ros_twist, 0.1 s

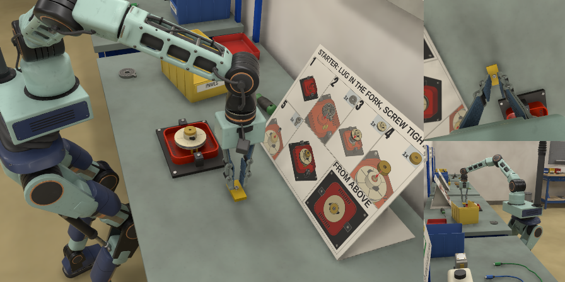R 282 -540 44, 0 0 -100, -96 30 0, 20. Base. Camera -156 -1090 729, 43 65 -63, 83 -55 0

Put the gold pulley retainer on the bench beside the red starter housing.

twist: {linear: {x: -0.005, y: 0.047, z: 0.162}, angular: {x: 0.00, y: 0.00, z: 0.09}}
gripper: {position: 0.020}
cmd_vel: {linear: {x: 0.000, y: 0.000}, angular: {z: 0.00}}
